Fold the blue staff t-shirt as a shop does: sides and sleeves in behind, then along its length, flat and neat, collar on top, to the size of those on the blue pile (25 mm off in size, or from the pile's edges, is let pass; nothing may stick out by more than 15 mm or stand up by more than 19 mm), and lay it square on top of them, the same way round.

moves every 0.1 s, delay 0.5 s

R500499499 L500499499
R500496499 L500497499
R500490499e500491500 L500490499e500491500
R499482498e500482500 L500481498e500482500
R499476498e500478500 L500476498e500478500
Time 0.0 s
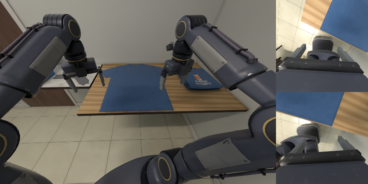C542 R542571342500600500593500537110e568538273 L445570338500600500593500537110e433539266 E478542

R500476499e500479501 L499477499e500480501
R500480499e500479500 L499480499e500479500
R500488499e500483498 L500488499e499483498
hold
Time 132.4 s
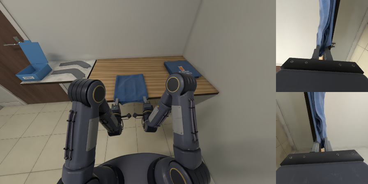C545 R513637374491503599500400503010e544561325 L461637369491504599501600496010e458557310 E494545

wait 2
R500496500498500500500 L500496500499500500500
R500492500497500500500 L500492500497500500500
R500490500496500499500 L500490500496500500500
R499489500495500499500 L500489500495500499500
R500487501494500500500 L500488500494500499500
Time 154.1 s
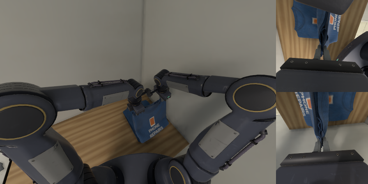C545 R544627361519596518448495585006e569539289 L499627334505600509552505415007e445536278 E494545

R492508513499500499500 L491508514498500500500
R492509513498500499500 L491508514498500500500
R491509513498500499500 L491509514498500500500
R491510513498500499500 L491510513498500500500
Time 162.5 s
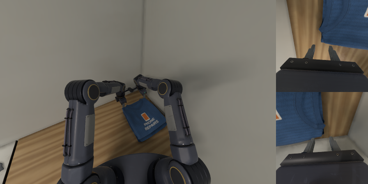C545 R513666409516596521449490585050e539577335 L465667381495599509551511415050e449562316 E494545

R502497495500500500503 L502497495500500500504
R504495491500500500509 L505494491499500500509
R506492489499500500500 L507492488
R507491487499500500507 L508491486499500500511
R509491485499500500500 L508491485498500500500
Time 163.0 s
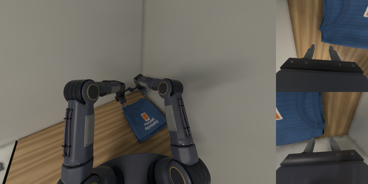C545 R513666409516596521449490585050e540576334 L465666381495599509551510415050e449561315 E494545

R510490483498500500507 L509490483498500500508
R510490482 L510489482498500500500
R510489481498500499508 L510488480498500500507
R511488480498500499500 L510488480498500500500
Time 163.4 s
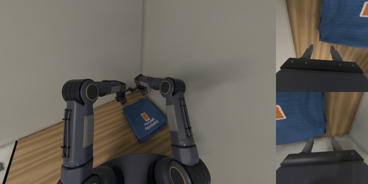C545 R514664406516597521449490585059e541573333 L466665379495600508551510415059e450559313 E494545

R511487479498500500508 L511488479498500500508
R511487479498500500500 L512487479497500500500
R511487479498500499507 L512487479497500500508
R511488480498500499500 L511488479
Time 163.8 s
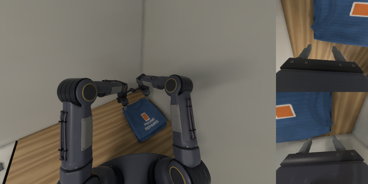C545 R518660399516597518449492585072e545566329 L471661371495600505551507414073e450555309 E494545

R510488480498500499506 L511488479498500500506
R510489481498500500500 L510489481
R509490483498500500505 L509490482498500500505
R508491485 L508491484498500500500
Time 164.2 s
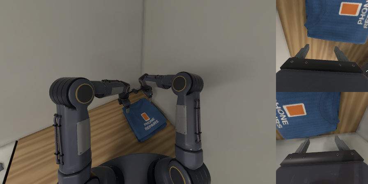C545 R522656392516597516449494586088e550559323 L475656364495600503551505414088e451551304 E494545

R507492486499500499504 L507491486498500500503
R506493488 L506492488
R505494490499500500500 L505494490499500500500
R503496494499500500500 L502497494
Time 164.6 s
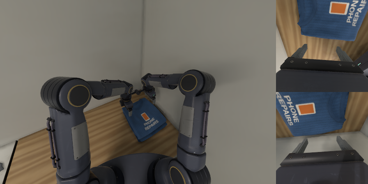C545 R528650383517598513449497586101e554554317 L480650354494600499551502414102e452547298 E494545

hold
hold
R499499499 L498500497501500498500
L495502495503500496500
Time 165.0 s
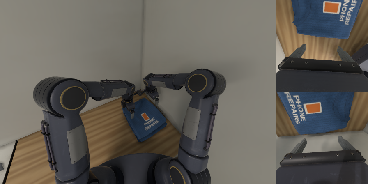C545 R531647377518598512448499586110e557550313 L483647349494600497551500414110e452544295 E494545

L493503494504500494500
L492504494504500493500
L491504493504500493500
L490505492505500492500
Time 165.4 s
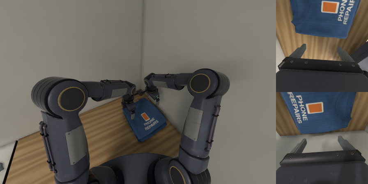C545 R532646376518598511448500586110e558550312 L484646347494600496551500414110e452544294 E494545

L490506492506500491500
L490507492506499491500
L490508492506500490500
L490509492506500489500
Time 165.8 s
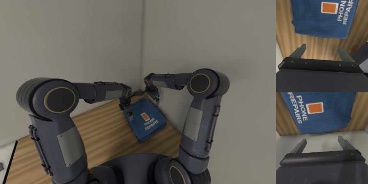C545 R531646376518598511448500586110e558550312 L481648345502600501551500414110e446542291 E494545

L489510491506500488500
L489510491507500489500
L490510492507500489500
L491511492507500488500
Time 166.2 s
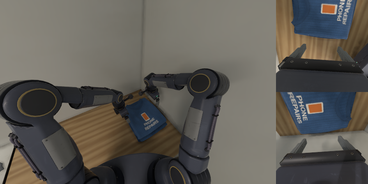C545 R531646376518598511448500586110e558550312 L477651342515598509552500414110e438541287 E494545

L491512492507500488500
L491513492507500489500
L491514492507500489500
L491513493507500489500
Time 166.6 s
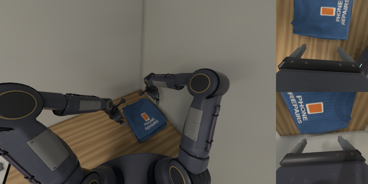C545 R531646376518598511448500586110e558550312 L473654340529594517552499414110e427542284 E494545

L492514494506500489500
L493515494506500490500
L493515494506500491500
L494514494506499491500
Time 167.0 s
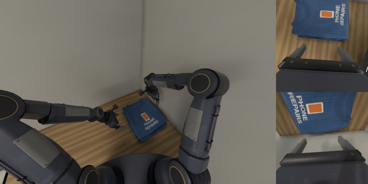C545 R531646376518598511448500586110e558550312 L469661336546584528551500414110e409549285 E494545

L495513495505499491500
L496512496505500492500
L497512496504500493500
L497512496503500494500
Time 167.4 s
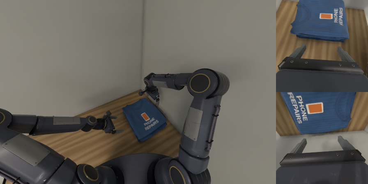C545 R532646376518598511448500586110e558550312 L466667334559573535551500414110e387567282 E494545

L498510496503500495500
L499507497503500496500
L499504498502500497500
L500501499
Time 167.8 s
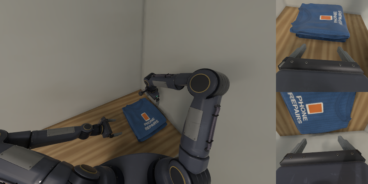C545 R532646376518598511448500586110e558550312 L463673332567562541552500414110e372588274 E494545

hold
hold
hold
hold
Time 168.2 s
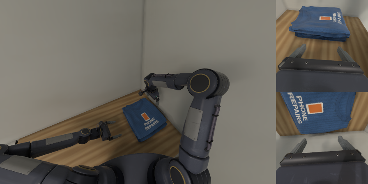C545 R532646376518598511448500586110e558550312 L462677331572554543552500414110e366603267 E494545

L501500499
L502500499
hold
hold
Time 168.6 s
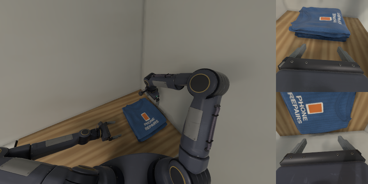C545 R532646376518598511448500586110e558550312 L462678331573553544552500414110e366605266 E494545

hold
R502503496500500500495
R504506493500500501488
R505508491
R505509490500500500479
R506511489499500500500
R507513489499500501486
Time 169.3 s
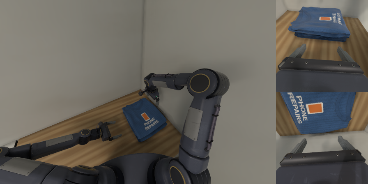C545 R532646376518598511448500586110e558550312 L462678331573553544552500414110e366605266 E494545

R507514488
R506514487500500501488
R506515488
R507517487500500501489
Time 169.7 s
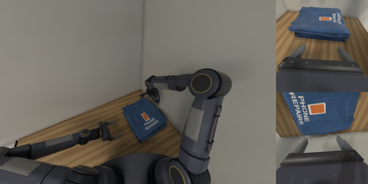C545 R533650373518598511448500586093e559549312 L462678331573553544552500414110e366605266 E494545

R507518487
R507518488499500500488
R507519489499500501500
R507518490
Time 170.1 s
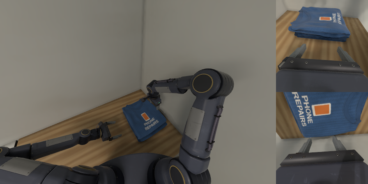C545 R535656368517598510448500586067e560549311 L462678331573553544552500414110e366605266 E494545

R506517489500500501500
R506517490499500501497
R506518491499500502500
R505517493
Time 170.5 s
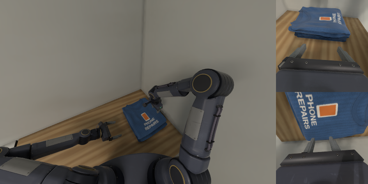C545 R538664363516598509448500586044e561550312 L462678331573553544552500414110e366605266 E494545

R503516494499500501500
R502515496499500501500
R502515497
R502514498
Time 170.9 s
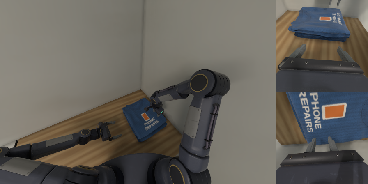C545 R541672359514599508448500586041e561552315 L462678331573553544552500414110e366605266 E494545

R501512498500500500497
R501510499
R500506499
hold
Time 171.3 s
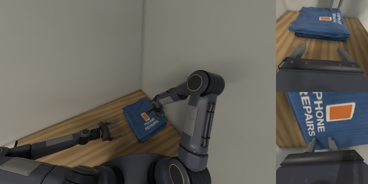C545 R542678357513599507448500586041e561555319 L462678331573553544552500414110e366605266 E494545

R501500499
hold
hold
hold
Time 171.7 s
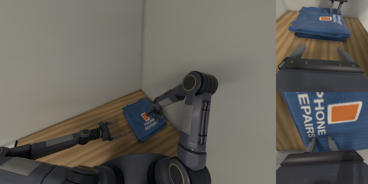C545 R542685356512599507449501586039e559558322 L462678331573553544552500414110e366605266 E494545

hold
R501501499
R501502499
R501503499
hold
R501502499
hold
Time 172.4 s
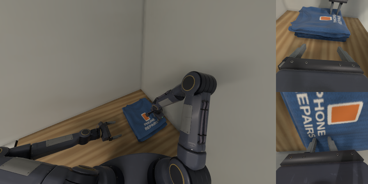C545 R542685356512599507448500586038e559559322 L462678331573553544552500414110e366605266 E494545

hold
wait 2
R500495499500500501500
R499488499
R498483498499500501500
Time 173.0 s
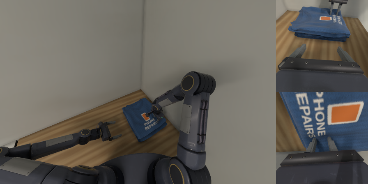C545 R542686356512599507448500586038e559559323 L462678331573553544552500414110e366605266 E494545

R496481497499500502500
R494483497499500502503
R492486495498500502500
R487490493498500503500
R483492492499500503500
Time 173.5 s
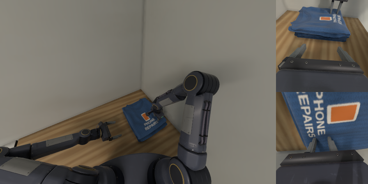C545 R542683356511599507448500586038e560558321 L462678331573553544552500414110e366605266 E494545

R480494490499500503503
R480495489498500502500
R481497489498500502500
R485499491
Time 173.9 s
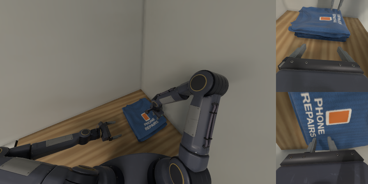C545 R539676355509600505448500586038e563554317 L462678331573553544552500414110e366605266 E494545

R492499495500500501500
R498499498
hold
hold
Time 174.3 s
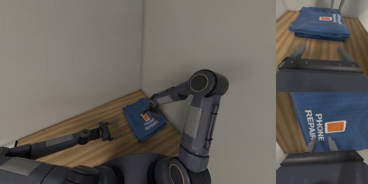C545 R530674351504600502448500586041e562553316 L462678331573553544552500414110e366605266 E494545

hold
hold
hold
hold
R501500500
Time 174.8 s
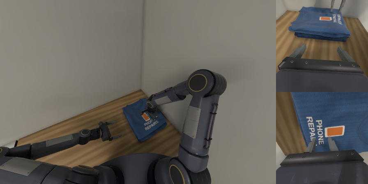C545 R527673349503600502448500586041e560553316 L462678331573553544552500414110e366605266 E494545

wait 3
R495499495
R488499491
R483500488500500501500
R481500487
R479500486499500501500
R478500485
R478501485
